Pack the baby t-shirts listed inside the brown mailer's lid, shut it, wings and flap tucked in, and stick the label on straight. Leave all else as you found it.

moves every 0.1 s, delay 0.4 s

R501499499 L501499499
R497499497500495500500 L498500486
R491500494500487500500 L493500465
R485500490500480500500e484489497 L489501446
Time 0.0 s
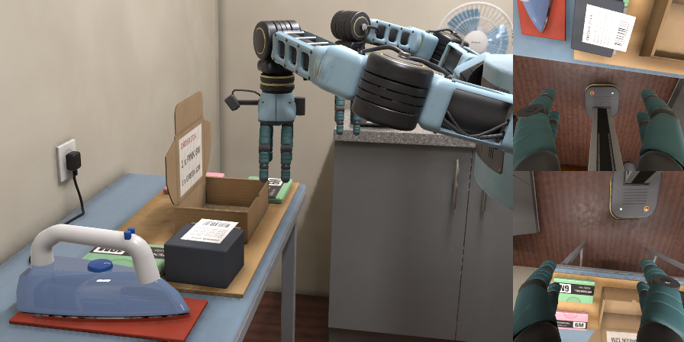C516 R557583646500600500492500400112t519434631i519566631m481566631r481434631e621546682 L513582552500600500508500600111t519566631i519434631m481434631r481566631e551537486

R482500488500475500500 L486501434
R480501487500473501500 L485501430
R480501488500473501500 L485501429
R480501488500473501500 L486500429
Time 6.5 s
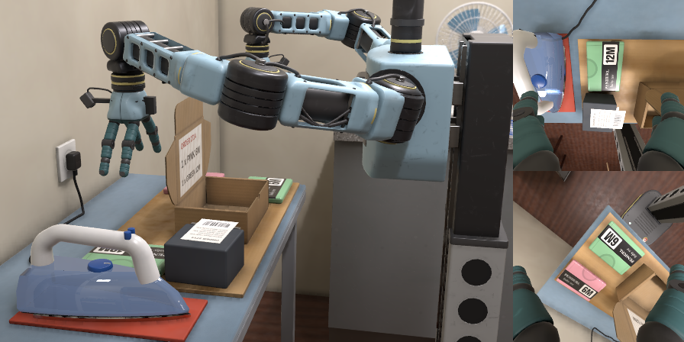C516 R505584692500600500550500413112t519405613i519593614m481593614r481407614e575536724 L447583560500600500521500598111t519591615i519410617m481410617r481590617e503542509

R474523497500484500500t500513509i500487509m500487509r500513509 L480529497t500487508i500513508m500513508r500487508
R463534496500478500500i500487508m500487508r500513508 L478547501i500513508m500513508
R457538496500475500500t500503502i500499500m500499500r500501500 L483558506t500497502i500505503m500505503r500496503
R456539496500474501500t500505503i500489506m500489506r500511506 L492563510t500486507i500521511m500521511r500479511
R457539496500474502500t500503501i500497502m500497502r500503502 L499565512t500494503i500508505m500508505r500492505
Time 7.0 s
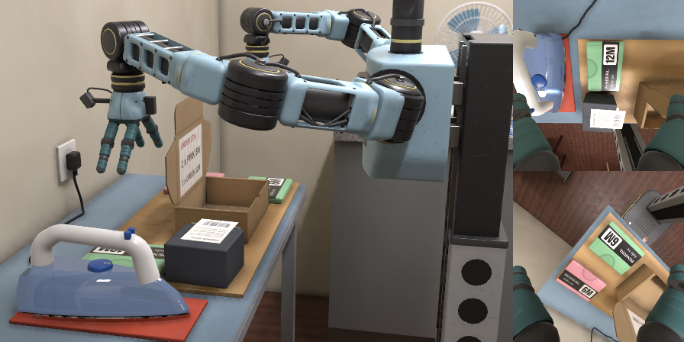C516 R504585692500600500553500415112t519408615i519592615m481592615r481408615e572536723 L446584559500600500521500598111t519591616i519408615m481408615r481592615e503543511

R457539496500473502500t500503501 L504564514t500485507i500522509m500522509r500478509
R457539496500473502500t500499499i500497502m500497502r500503502 L507562514t500505497i500493496m500493496r500507496
R456540496500473501500t500501500i500501499m500501499r500499499 L506545511
R455540495501474501500t500501500 L505527507r500512494
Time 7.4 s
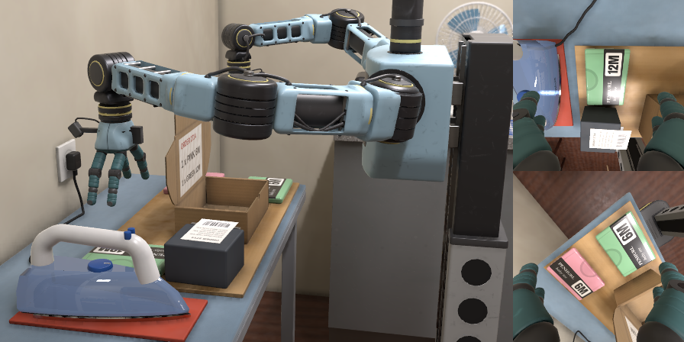C516 R490596691501600500573499431112t519418622i519581622m481581622r481419622e560536719 L441601561501600500521500598111t519577624i519424625m481424625r481576625e500550513

R456540495501474502500e456518470
R458538495500475502500
R470528496500481502500
R483516498
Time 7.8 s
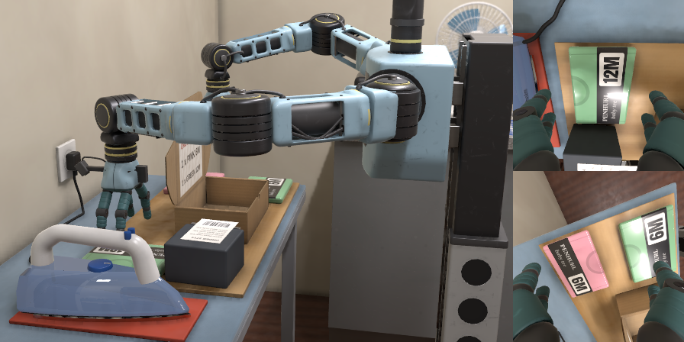C516 R475610690501600499590498457112t519420622i519579623m481579623r481421623e547540713 L442620566500600500521500598111t519579623i519422624m481422624r481578624e499556515

hold
hold
hold
hold
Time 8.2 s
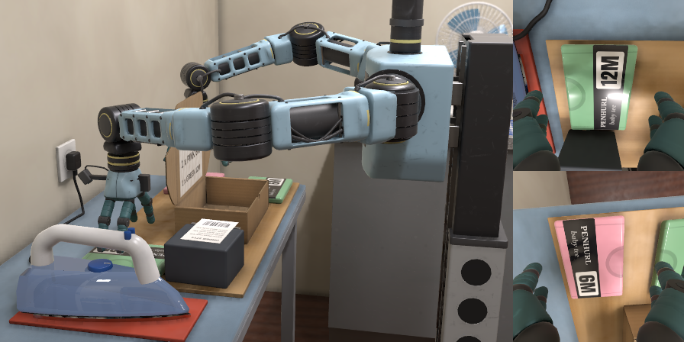C516 R464620689501600500598499478112t519420622i519580622m481580622r481420622e537545705 L442621566500600500521500598111t519579622i519420623m481420623r481580623e499557515

hold
hold
R501499500
R501499501
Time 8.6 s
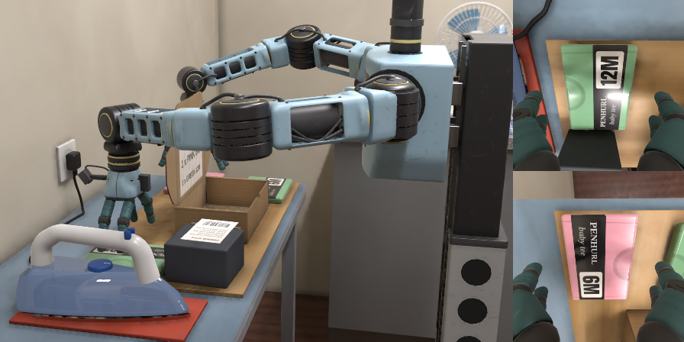C516 R464620689500600500598500480112t519420622i519580622m481580622r481420622e537546705 L442621566500600500521500598111t519579622i519420623m481420623r481580623e499557515

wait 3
R502511499t500504503i500495503m500495503r500505503 L501510500t500497503i500505504m500505504r500494504
R503521499 L502520500
R503528499i500495503m500495503r500505503 L502527500t500496503i500505503m500505503
R502527500t500503503i500497503m500497503r500503503 L501527500t500496502i500506503m500506503r500495503
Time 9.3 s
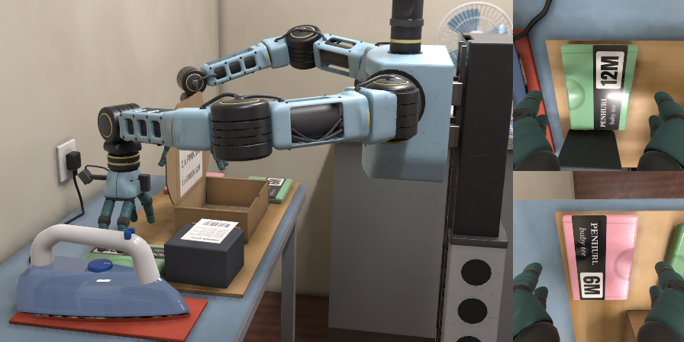C516 R464620689500600500598500480112t519420622i519580622m481580622r481420622e537546705 L442621566500600500521500598111t519579622i519420623m481420623r481580623e499557515

R502522500t500506503i500489505m500489505r500511505 L501521500i500502501m500502501r500499501
R502515500t500502501i500499501m500499501r500501501 L501515500
hold
hold
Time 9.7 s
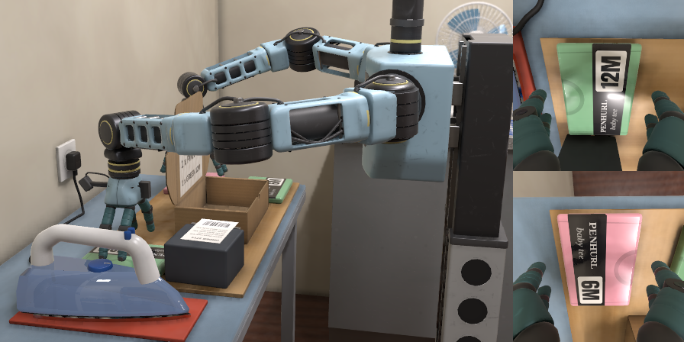C516 R464626689500600500598500480112t519424625i519576625m481576625r481424625e536549705 L442626566500600500521500598111t519576625i519425626m481425626r481574626e499559516

R501501500t500499500 L502501499
hold
hold
hold
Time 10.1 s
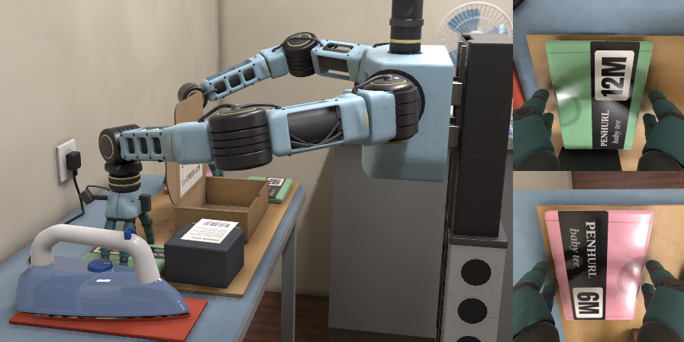C516 R464631689500600500598500480112t519427626i519573627m481573627r481427627e535551704 L442631566500600500521500598111t519574626i519426627m481426627r481574627e499561516

Rt500506503i500494503m500494503r500506503 Lt500496503i500506504m500506504r500493504
Rt500512505i500488505m500488505r500512505 Lt500490505i500512504m500512504r500487504
Lt500490505i500513504m500513504r500487504
Rt500506501i500502499m500495501r500510502 Lt500489503i500508502m500508502r500498501
Rt500506502i500499500m500499500r500499500 Lt500500499i500503502m500503502r500497502
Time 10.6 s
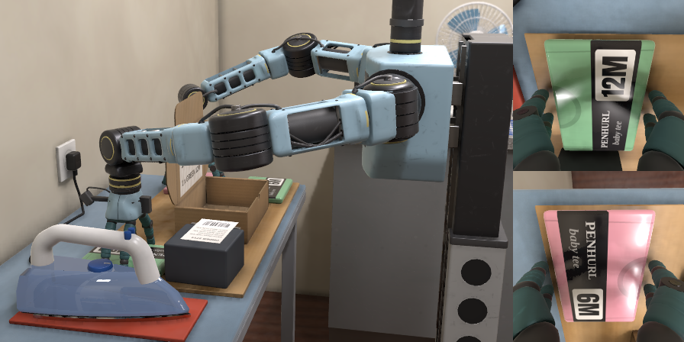C516 R464631689500600500598500480112t519426627i519574626m481574626r481426626e535551704 L442631566500600500521500598111t519574626i519426627m481426627r481574627e499561516

Rt500509503i500492503m500493503r500504502 Lt500498501i500508504m500508504r500491504
Rt500511503i500484505m500486505r500508503 Lt500495502i500513505m500513505r500485505
Rt500509503i500485505r500510503 Lr500487504
R502498500t500509503r500509503 L500497500t500494502i500511503m500511503
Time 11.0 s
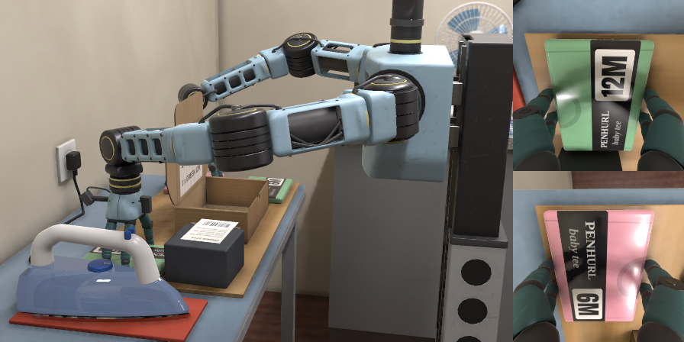C516 R464631689500600500598500480112t519435630i519570628m481569629r481435630e535551704 L442631566500600500521500598111t519566630i519433629m481433629r481568629e499561516

R509489500i500488504 L497485500500499500500
R518479500 L493471499500496501500
R535471500 L489463497500490501500i500508502r500489503e497483505
R551469498 L487461494500483501500
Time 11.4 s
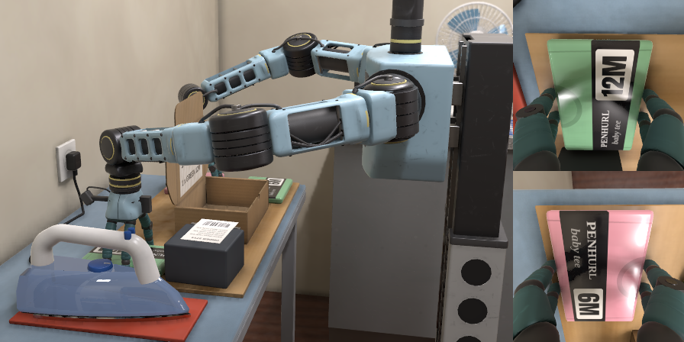C516 R464631689500600500598500480112t519437631i519566630m481566630r481437631e535551704 L442631566500600500521500598111t519566630i519436632m481436631r481565631e499561516

R562470494500500499500 L487464492500478500500
R566472489 L489465490500475500500
R565472482 L493466487500474500500
R562472474 L499468485500474500500
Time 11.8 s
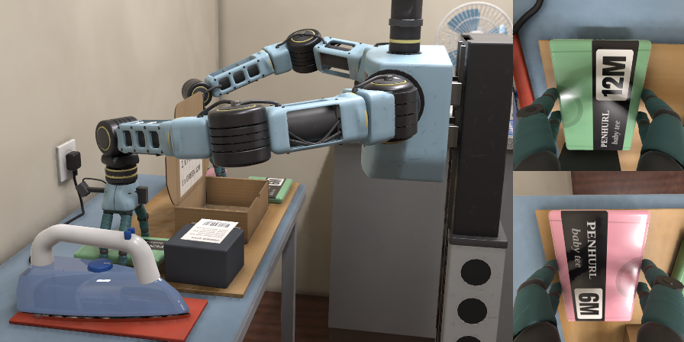C516 R470626689499600500598501479108t519439632i519564631m481563631r481438632e543545711 L440624565500600500515500599109t519564631i519438632m481438632r481564631e499557516

R554471462 L508471483500474500500
R545472452i500493502m500494502e510487501 L516474482500474500500
R532476442e491482491 L523479483500474500500
R520480436 L527484484500474500500
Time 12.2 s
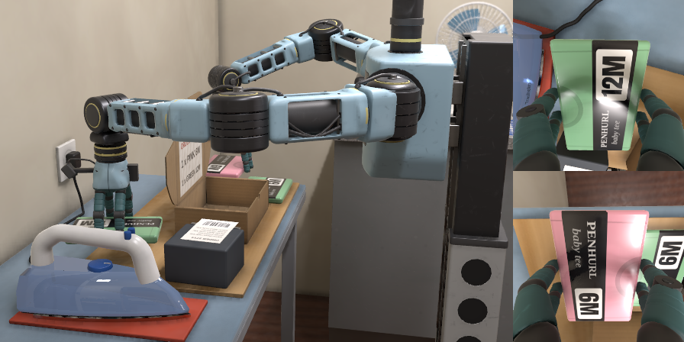C516 R489617686499600500598501479107t519440632i519563631m481562631r481439632e557541719 L436613562500600500489500599108t519563631i519439632m481439632r481563631e499553516

R506485432 L531488487500474500500
R496489430 L533491489500473500500
R488494429 L535494491500473499500m500506502
R482497429e449489451 L537497493500474499500
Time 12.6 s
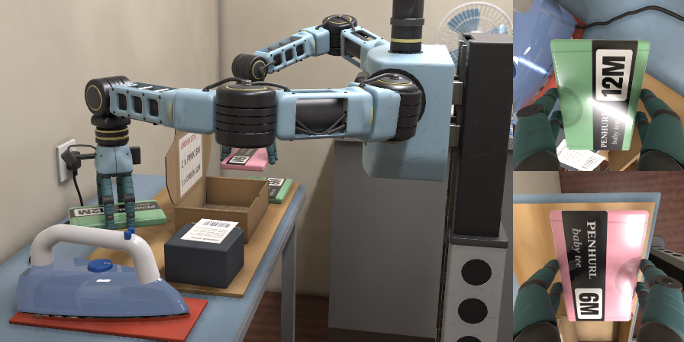C516 R502609671499600500598501479106t519440632i519562631m481562631r481439632e558537719 L441605557500600500462500593108t519563631i519439632m481439632r481563632e502550509

R478501429e450493446 L538499496500474499500
R475503430 L538501498500474499500
R474506431 L538502501500474499500
R474508435 L537503504500474499500
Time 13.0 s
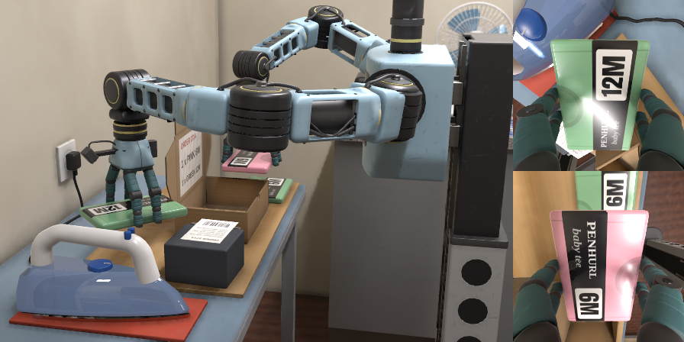C516 R500606651500600501598500479106t519440632i519562631m481562632r481439632e543532707 L450603554499600500438500578107t519563631i519439632m481439632r481562632e508550501

R481507452 L537504508500474499500
R489505471 L536505511500474499500r500491503
L535506515500474500500
R500500496 L532506517500475500500
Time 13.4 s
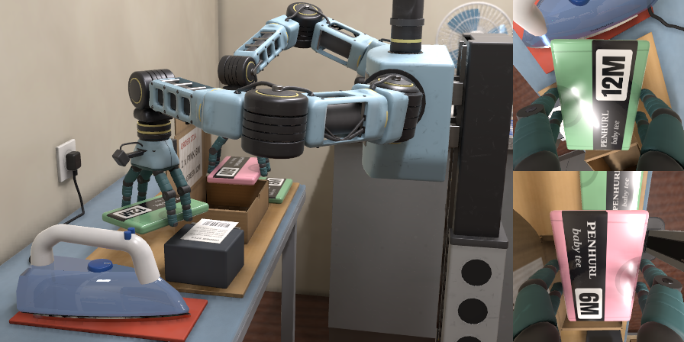C516 R492607630501600501598499479106t519440632i519562631m481562632r481439632e530532690 L461603553499600500418500558107t519563631i519439632m481439632r481562632e513550495

L523504514500481500500
hold
hold
L503500501
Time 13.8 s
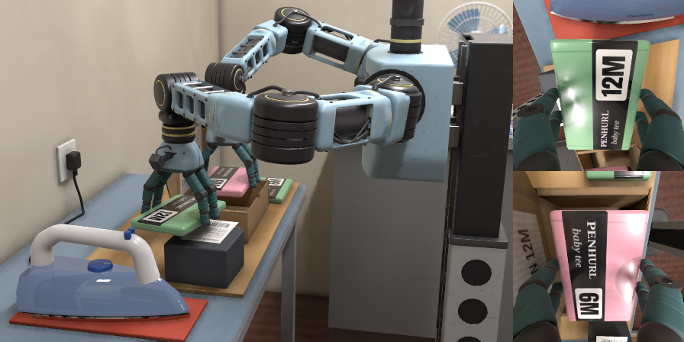C516 R488609620501600501598499479106t519440632i519562631m481562632r481439632e526533683 L472605556499600500406499533107t519563631i519439632m481439632r481562632e515551493

hold
Rr500506502 Lt500497501
hold
L501499501
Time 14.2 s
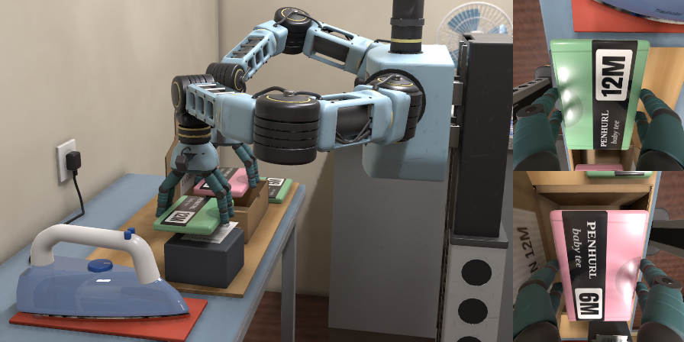C516 R488608620501600500598500479106t519440632i519562631m481562632r481439632e526533683 L476606558499600500402500521107t519563631i519439632m481439632r481562632e515551493

L501499502
R501500502 Le499496501
hold
hold
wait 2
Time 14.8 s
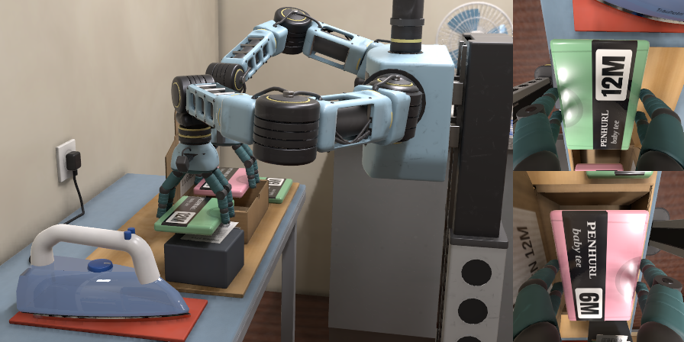C516 R488609620500600500598500479106t519440632i519562631m481562632r481440633e526534683 L476606559500600500402500520107t519562631i519439632m481439632r481562632e515551493

hold
R498505501500500501500
R494514502
R494528502
R496541502 L501499501
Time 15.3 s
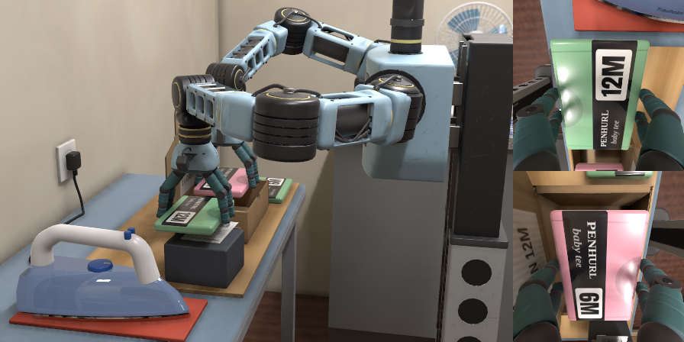C516 R488609620500600500598500479106t519441632i519562631m481562632r481440633e526534684 L476606559500600500402500521107t519562631i519439632m481439632r481562632e515550493

R499546501
R501545501
R502532501
hold
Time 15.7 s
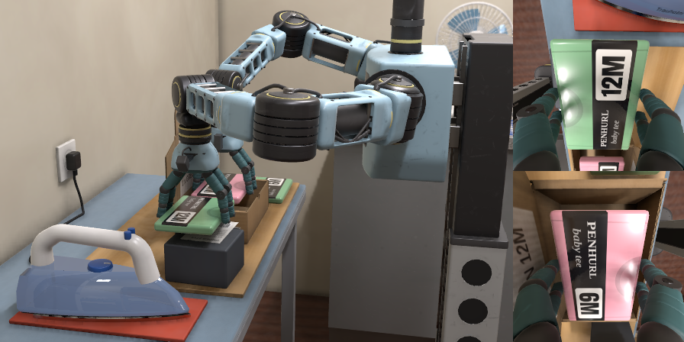C516 R486615620500600500598500479106t519441632i519562631m481562632r481440633e525537683 L476606559500600500402500521107t519562631i519439632m481439632r481562632e515550493

hold
hold
hold
hold
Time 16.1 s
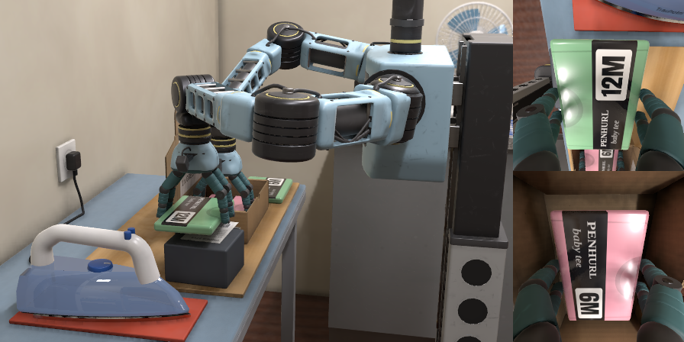C516 R486627621500600500598500479106t519441632i519562631m481562632r481440633e523543681 L476606559500600500402500521107t519562631i519439632m481439632r481562632e515550493

R501501500t500502501i500497501m500497501r500503501
Rt500499500i500501500m500501500r500499500
Rt500498500i500502500m500502500r500498500
R501500501t500496499i500504499m500504499r500496499
R501500501t500494498i500505498m500505498r500494497
Rt500493497r500494497
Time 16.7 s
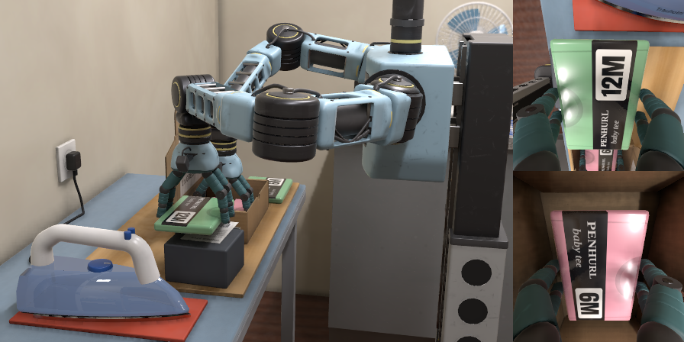C516 R486628620500600500598500479107t519440632i519563631m481563631r481439633e523543681 L476606559500600500402500521107t519562631i519439632m481439632r481562632e515550493

hold
Rt500495498
Ri500502499m500502499r500496499
Rt500500501i500500501m500500501r500501500
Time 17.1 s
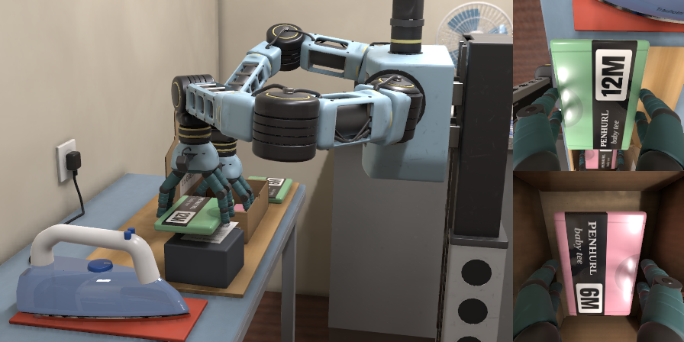C516 R486628620500600500598500479112t519435631i519567630m481567630r481435631e523543681 L476606559500600500402500521107t519562631i519439632m481439632r481562632e515550493

Rt500504502i500497502m500497502r500506503
Rt500508503i500491503m500491503r500512504
Rt500511503i500487504m500487504r500516504
Rt500510502r500515503
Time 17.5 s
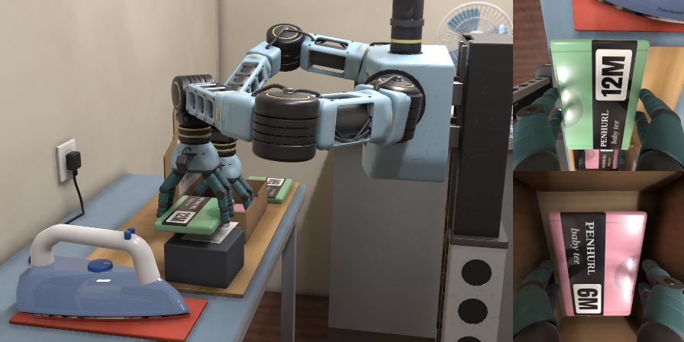C516 R486628620500600500598500479112t519433630i519567630m481567630r481433630e523543681 L476606559500600500402500521107t519562631i519439632m481439632r481562632e515550493

R502489501i500490503m500490503r500513503
R502473501t500505501i500493502m500493502r500509502
R504455500t500502500i500495501m500495501r500505501e507476504 Lm500505501r500492502
R506443500t500501500i500497501m500497501r500503501
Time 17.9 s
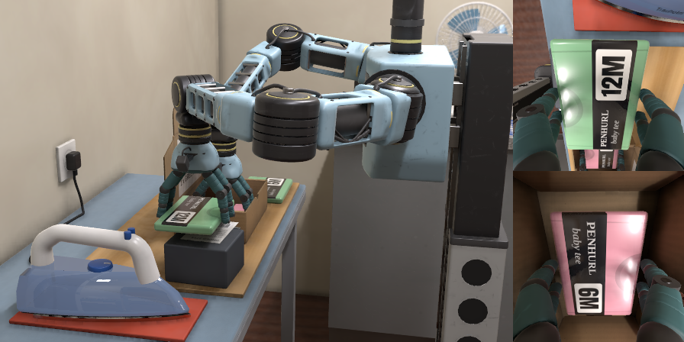C516 R486628620500600500598500479111t519438632i519565631m481565631r481438632e523543681 L476606559500600500402500521107t519562631i519439632m481439632r481562632e515550493

R507450499i500499501m500499501r500502501
R506467500t500501500i500499500r500501500
R504484500t500499500i500499500m500499500
Ri500499500m500500499
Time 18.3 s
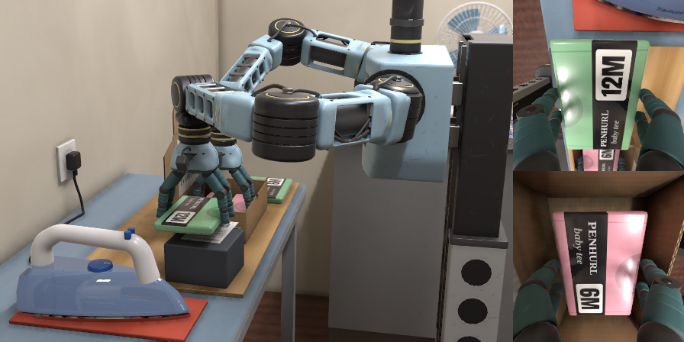C516 R486618620499600500598501479110t519439632i519565631m481565631r481439632e524537682 L476606559500600500402500521107t519562631i519439632m481439632r481562632e515550493

Rt500496499m500500499r500496499
Ri500501500
R501499501t500500499i500498500m500497500r500499499 L502499502
R506490511t500512500i500488500m500487500r500511500 L507499515
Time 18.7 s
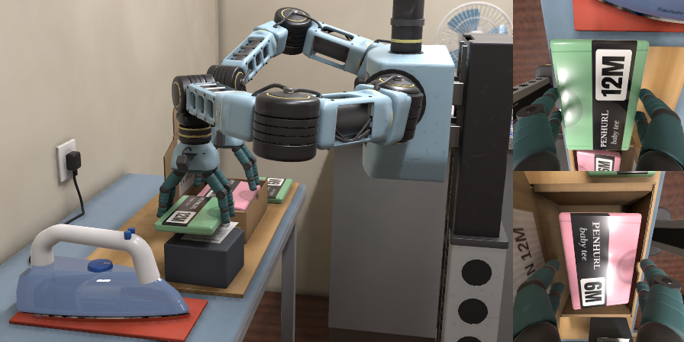C516 R488609620500600500598500479110t519438632i519564631m481564631r481440632e526534683 L476606559500600500402500521107t519562631i519439632m481439632r481562632e515550493

R514478526 L514499533
R519467540t500512500i500489500m500488500r500511500 L519498550
R522461548t500511500i500489500m500489500r500510500 L522498561
R521458552t500512500i500489500m500488500r500510500 L521499566m500506502
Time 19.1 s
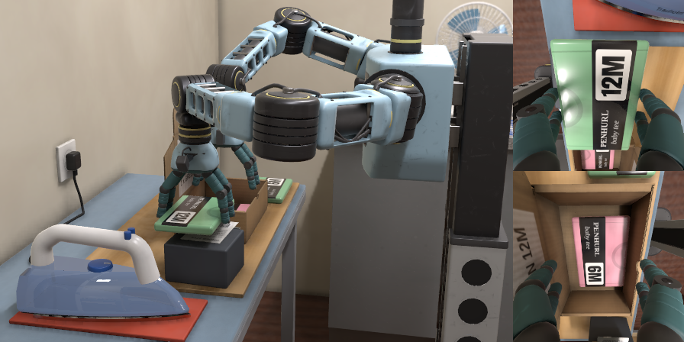C516 R488609621500600500598500479106t519439631i519562631m481561631r481439631e526533684 L477606559500600500402500520107t519562631i519439632m481439632r481562632e515550493

R519457552t500512500i500489500m500488500r500511500 L519500567
R515456552t500512500i500489500m500488500r500510500 L516501567e470494554
R511455551t500512500i500489500m500488500r500511500 L515501567
R503453550500500496500t500512500i500489500m500488500r500511500 L513501567
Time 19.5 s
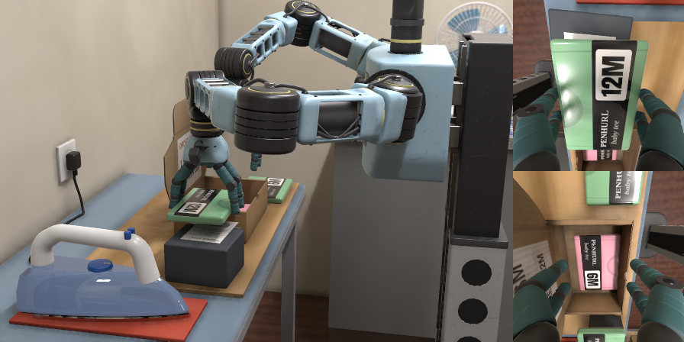C516 R493598633499600500598501479076t519455631i519547632m481546631r481453632e535529696 L482605576499600499402500520107t519562631i519439632m481439632r481562632e506549504

R493452547499500493500t500505500i500489500m500494500r500511500 L511502568501501500500
R477455538498500489500t500504500i500495500m500495500r500505500e498493494 L508504568t500497501
R461460527498500488500i500494500m500496500r500506500 L503506567
R447467515498500487500t500504499i500496499m500495499r500504499 L501505553502500500500
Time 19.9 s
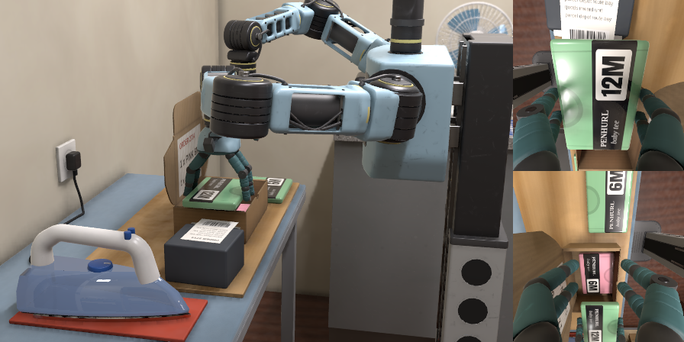C516 R497583651500600499598500479046t519471631i519534632m481531631r481466632e547527707 L487606599500600499402500521107t519562631i519439632m481439632r481562632e497548521

R439474506498500487500t500501500i500498500m500498500r500502500 L500503532
R450482500499500490500i500498500m500499500r500502500 L500501514
R469490497i500499500r500501500
hold
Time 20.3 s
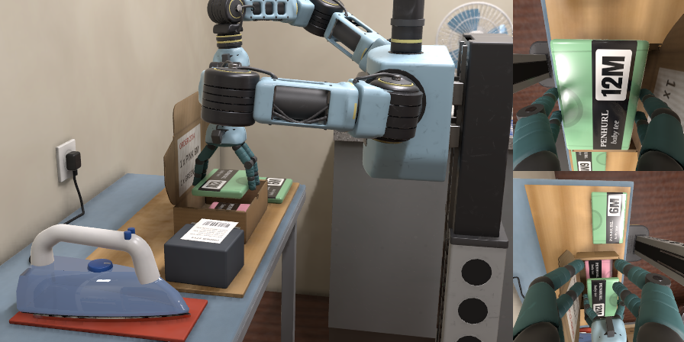C516 R485571660513599496597486479037t519474631i519527631m481527631r481473631e544525704 L488608618500600499402501521106t519562632i519439632m481439632r481562632e493548541

L502499500
hold
hold
R500500499500500500500
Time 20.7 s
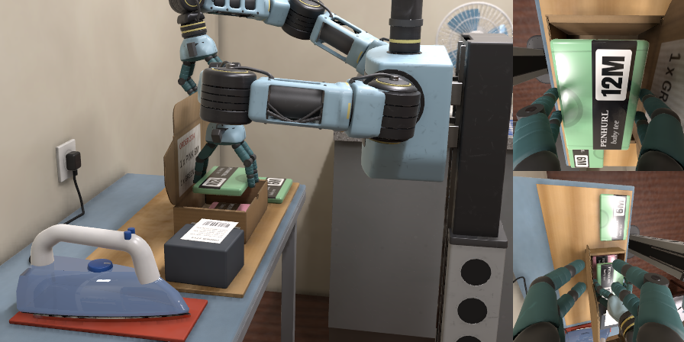C516 R475567659520598495596479479036t519474631i519526631m481526631r481474631e534525692 L488608620500600500402500521106t519562632i519439632m481439632r481562632e493549544

hold
hold
L501500497
hold
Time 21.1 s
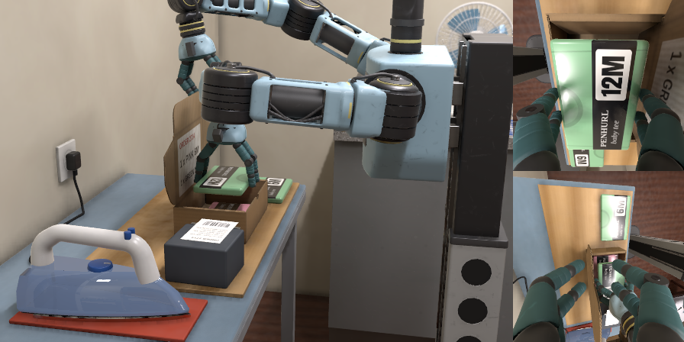C516 R474567660520598496596479479036t519474631i519526631m481526631r481474631e534526691 L488608621500600500402500521106t519562632i519439632m481439632r481562632e493549544

L500500497
hold
hold
hold
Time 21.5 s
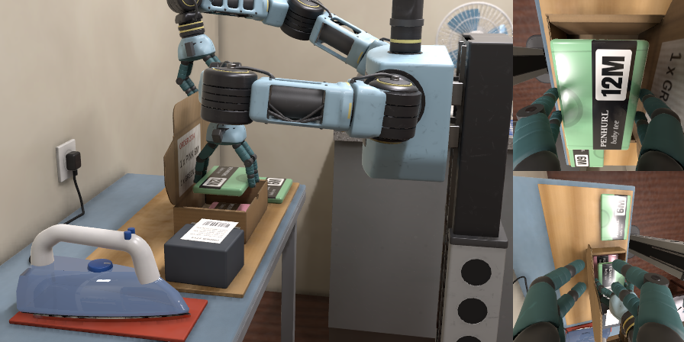C516 R474567660520598495596479479036t519474631i519526631m481526631r481474631e533526691 L488608620500600500402500521106t519562632i519439632m481439632r481562632e493549544

L498506501
L495514503499500500500
L494525503
L496533501
L499536500
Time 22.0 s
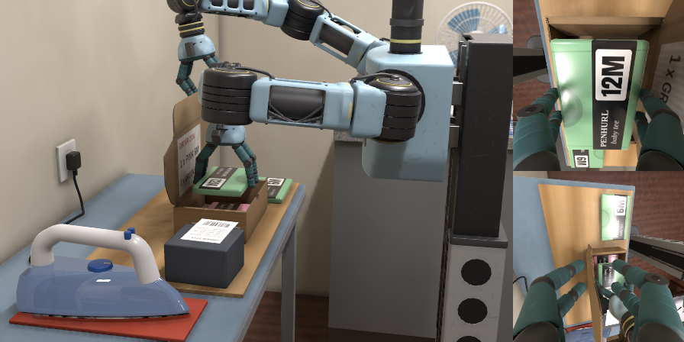C516 R474567660520598495596479479036t519474631i519526631m481526631r481474631e533526691 L488608620500600500402500521106t519562632i519439632m481439632r481562632e493549543

L501533499
L501523499
hold
Li500507502
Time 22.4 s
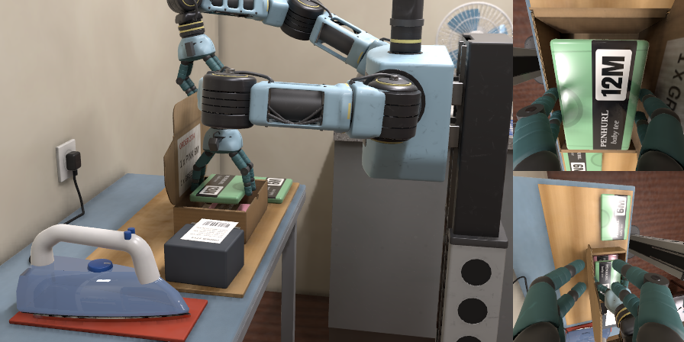C516 R474567660520598495596479479036t519474631i519526631m481526631r481474631e533526691 L486616621500600499402501521106t519562632i519439632m481439632r481562632e493553545

hold
hold
hold
L501500499t500499501i500503501m500503501r500496501
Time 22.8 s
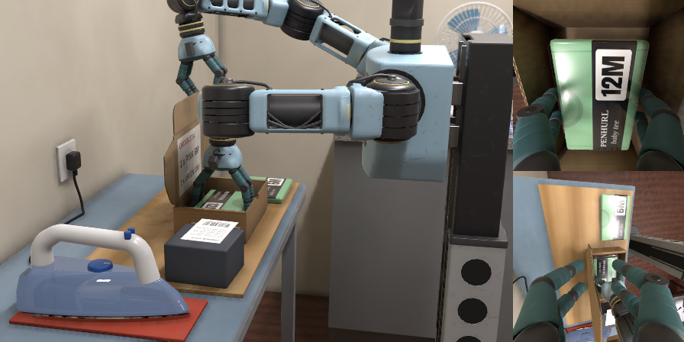C516 R474567660520598495596479479036t519474631i519526631m481526631r481474631e533526691 L486623621500600499402500521106t519562632i519439632m481439632r481562632e493556546

L501501499t500501500i500499500m500499500r500501500
Lt500502500i500498500m500498500r500502500
L501501500t500504499i500496499m500496499r500504499
Lt500506498i500495498m500494498r500505498
Li500494498
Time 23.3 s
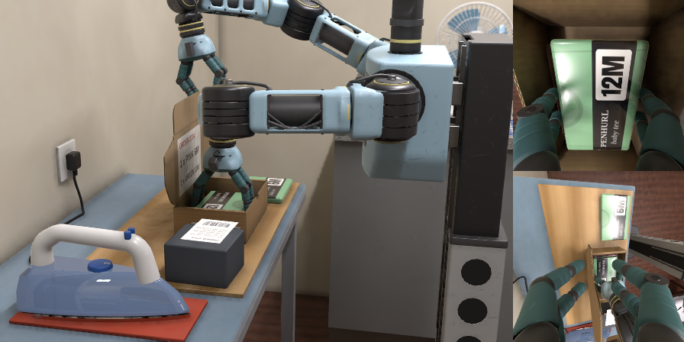C516 R474567660520598495596479479036t519474631i519526631m481526631r481474631e533526691 L486624621500600500402500521109t519563632i519438632m481438632r481563632e493556546

Lm500496498
Li500497499r500502499
L501499499t500503498m500497498
Lt500504498i500497498r500503498
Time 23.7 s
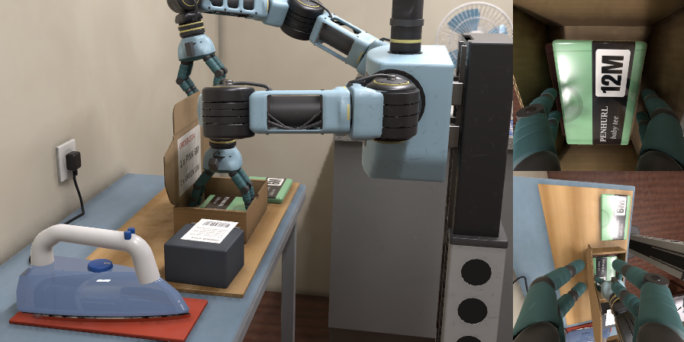C516 R474567660520598495596479479036t519474631i519526631m481526631r481474631e533526691 L486624621500600500402500521111t519567630i519434631m481433631r481567630e493556546

Lt500498501i500504501m500502501r500497501
Lt500494502i500510503m500508503r500491503
Lt500490504i500515505m500514505r500486505
Lt500490504i500515505m500515505r500485505
L501494499t500495502i500508503m500508503r500492503
L501483499m500506502r500494502
L502469499r500494502
